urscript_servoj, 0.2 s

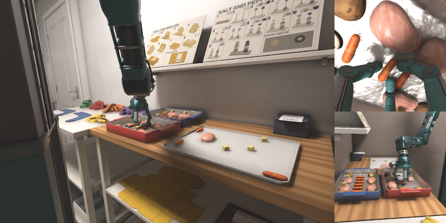R joints -63 27 68 30 -69 128, 259 468 22, 0 0 -100, 35 -94 0, 30, tips 0 -25 152, 20 12 152, -19 11 152. Torso joints 777. Base. Camera -15 -389 270, 45 87 -19, 88 -46 -5
servoj([-1.1019, 0.4743, 1.1920, 0.5311, -1.2058, 2.2404])
rq_move(203)
set_thumb([0.000, -0.025, 0.152])
set_index([0.020, 0.012, 0.152])
set_middle([-0.019, 0.011, 0.152])
set_torso([0.777])
set_base([0.000, 0.000, 0.0000])

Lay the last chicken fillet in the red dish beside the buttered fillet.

rq_move(198)
set_thumb([0.000, -0.024, 0.152])
set_index([0.021, 0.013, 0.153])
set_middle([-0.020, 0.012, 0.152])
set_base([0.000, 0.000, -0.0001])
